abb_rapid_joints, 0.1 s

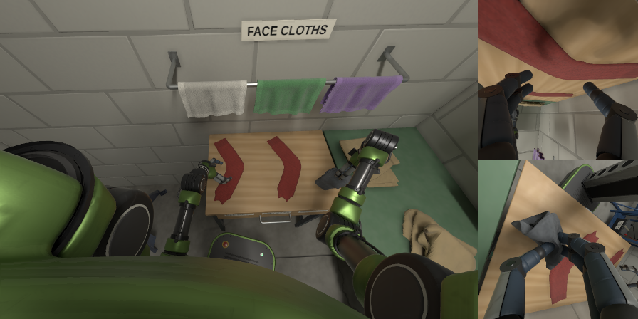R joints 18 20 95 -6 -101 -161, 523 -353 930, -33 26 -90, -71 57 43, 2, tips 0 -14 143, 12 5 147, -12 5 148. L joints 6 -27 123 4 -39 -134, 444 180 870, 44 -47 -76, 78 63 6, 79, tips 0 49 146, 12 -47 147, -12 -47 147. Torso joints 648. Base. Head 14 60. Camera 98 15 1637, 48 12 -87, 24 -97 0
T_ROB_R: MoveAbsJ [17.9,20.0,95.2,-5.5,-101.3,-161.0], vmax, fine, tool0;
T_ROB_R: g_MoveTo 2.1;
T_ROB_R: Set_thumb [0.0,-13.9,143.4];
T_ROB_R: Set_index [11.5,5.1,147.1];
T_ROB_R: Set_middle [-11.5,5.4,147.6];
T_ROB_L: MoveAbsJ [5.8,-26.6,122.6,4.1,-39.4,-134.5], vmax, fine, tool0;
T_ROB_L: g_MoveTo 78.9;
T_ROB_L: Set_thumb [0.0,48.7,145.6];
T_ROB_L: Set_index [11.5,-47.3,147.0];
T_ROB_L: Set_middle [-11.5,-47.4,146.9];
Set_torso [648.4];
Set_base [0.0,0.0,0.0];
Set_head [13.9,60.0];

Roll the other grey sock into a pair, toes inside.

T_ROB_R: MoveAbsJ [16.8,15.7,99.2,-6.0,-100.0,-159.9], vmax, fine, tool0;
T_ROB_R: g_MoveTo 0.0;
T_ROB_R: Set_thumb [0.0,10.4,131.2];
T_ROB_R: Set_index [11.5,-16.6,134.7];
T_ROB_R: Set_middle [-11.5,-17.8,134.5];
T_ROB_L: g_MoveTo 79.3;
T_ROB_L: Set_thumb [0.0,48.9,145.6];
T_ROB_L: Set_index [11.5,-47.7,147.0];
T_ROB_L: Set_middle [-11.5,-47.7,146.9];
Set_base [0.0,-0.2,0.0];
